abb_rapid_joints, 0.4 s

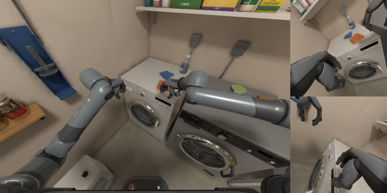R joints 52 78 -61 128 50 -44 45, 561 -129 997, 13 9 -99, 84 52 15, 42, tips 16 18 124, 26 75 124, 6 76 125, -15 76 121. L joints 22 33 -20 129 28 -90 27, 545 146 1011, 9 -3 -100, -95 30 -9, 31, tips 17 -23 124, 26 -71 125, 6 -71 125, -15 -71 121. Torso joints 660. Base. Head 0 46. Camera 131 0 1416, 70 0 -72, 0 -100 0
T_ROB_R: MoveAbsJ [52.4,78.3,-61.5,128.5,50.4,-43.6,45.5], vmax, fine, tool0;
T_ROB_R: g_MoveTo 41.7;
T_ROB_R: Set_thumb [16.4,17.6,123.6];
T_ROB_R: Set_index [26.1,75.4,124.5];
T_ROB_R: Set_middle [5.6,76.2,124.9];
T_ROB_R: Set_ring [-15.2,76.1,121.4];
T_ROB_L: MoveAbsJ [21.5,33.1,-19.6,128.8,28.1,-90.4,27.1], vmax, fine, tool0;
T_ROB_L: g_MoveTo 31.3;
T_ROB_L: Set_thumb [17.2,-22.8,123.8];
T_ROB_L: Set_index [25.7,-70.7,124.7];
T_ROB_L: Set_middle [5.6,-70.6,124.8];
T_ROB_L: Set_ring [-14.7,-71.0,121.3];
Set_torso [660.1];
Set_base [0.0,0.0,0.0];
Set_head [0.0,45.9];

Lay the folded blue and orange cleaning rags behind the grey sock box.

T_ROB_R: MoveAbsJ [52.4,78.0,-61.5,128.4,50.3,-43.9,45.6], vmax, fine, tool0;
T_ROB_R: g_MoveTo 41.5;
T_ROB_R: Set_thumb [16.4,17.3,123.6];
T_ROB_R: Set_index [25.9,75.4,124.4];
T_ROB_R: Set_middle [5.6,76.3,124.8];
T_ROB_R: Set_ring [-14.9,76.3,121.4];
T_ROB_L: MoveAbsJ [21.4,33.1,-19.4,128.8,28.2,-90.2,27.0], vmax, fine, tool0;
T_ROB_L: Set_thumb [17.3,-22.9,123.7];
T_ROB_L: Set_index [26.0,-70.2,124.6];
T_ROB_L: Set_middle [5.6,-71.2,125.3];
T_ROB_L: Set_ring [-15.1,-71.1,121.4];
Set_base [0.0,0.0,-6.3];
